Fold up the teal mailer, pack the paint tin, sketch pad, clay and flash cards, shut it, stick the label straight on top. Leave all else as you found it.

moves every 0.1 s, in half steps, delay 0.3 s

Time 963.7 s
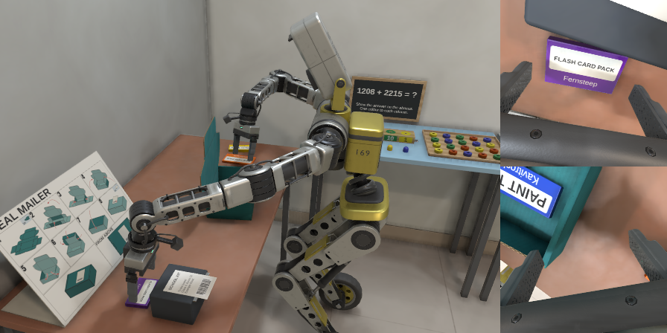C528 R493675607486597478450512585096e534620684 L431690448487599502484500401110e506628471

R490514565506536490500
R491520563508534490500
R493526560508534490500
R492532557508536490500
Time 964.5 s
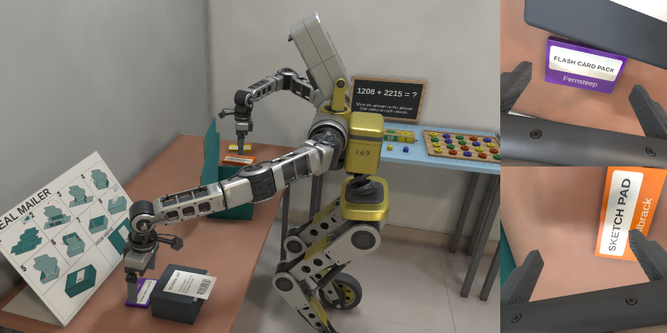C528 R490682634494600494501506600096e542622691 L431690448487599502484500401110e506628471

R495526533504522495500
hold
hold
hold
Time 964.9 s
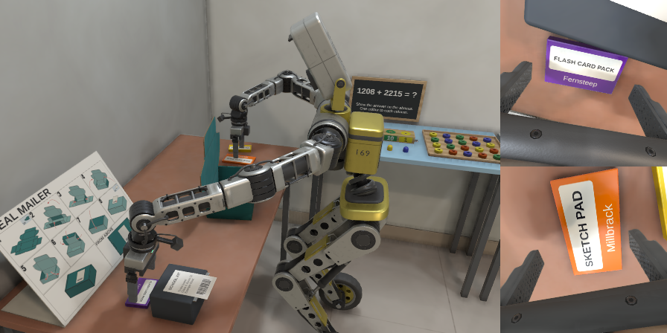C528 R489690645500600499526501597096e543625692 L431690448487599502484500401110e506628471

hold
hold
R501498498e497492497
hold
hold
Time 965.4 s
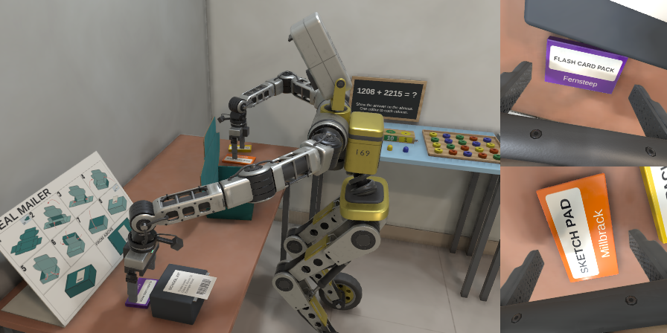C528 R489691645500600500527500596096e543625692 L431690448487599502484500401110e506628471

hold
R506520500
R509538499
R506542500
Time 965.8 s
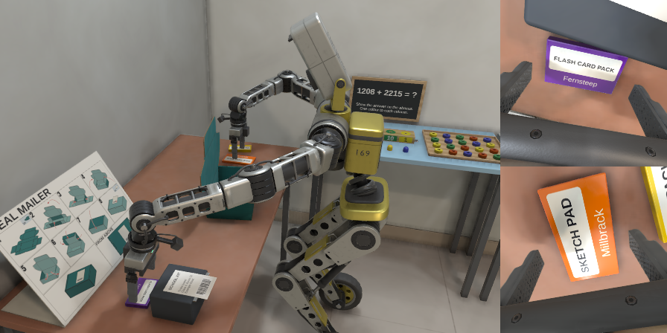C528 R489690645500600500527500596096e543624692 L431690448487599502484500401110e506628471

R502532501
R500518500
R500506500
R500502500
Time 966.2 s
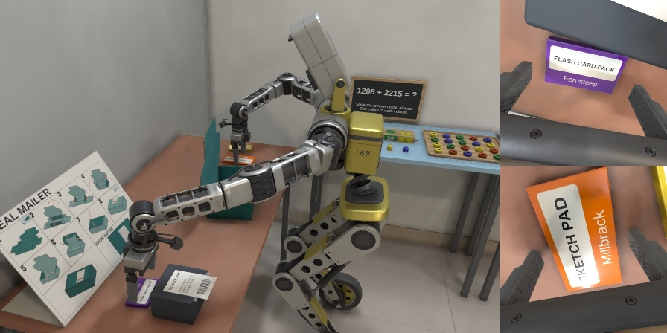C528 R490698645500600500527500596096e543628692 L431690448487599502484500401110e506628471

R500502500500500500474
R500500500
hold
hold
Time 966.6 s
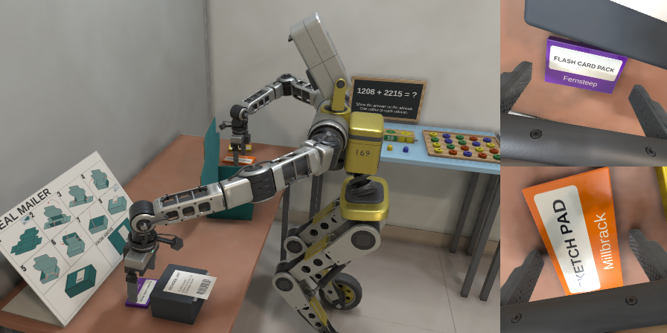C528 R490699645500600500527500596094e543628692 L431690448487599502484500401110e506628471

R500498500
R500488500500500500496
R500472500
R500448500
R500432500
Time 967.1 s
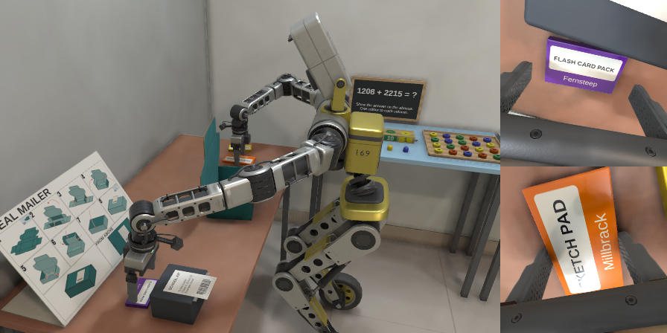C528 R490699645500600500527500596073e543628692 L431690448487599502484500401110e506628471

R500450500
hold
hold
hold
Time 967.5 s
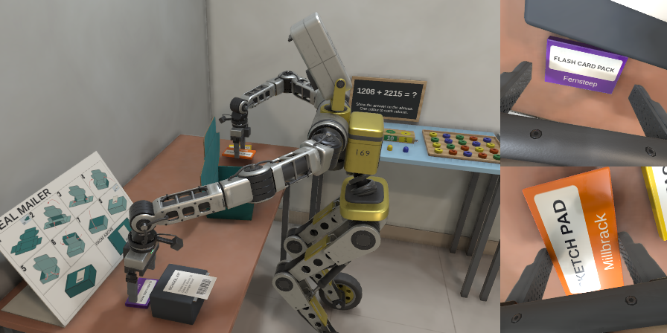C528 R490688645499600500527500596073e544623693 L431690448487599502484500401110e506628471

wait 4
R500500500
hold
hold
R504482469500516500500
R506462438500532500500
R507454425500536500500e464470466
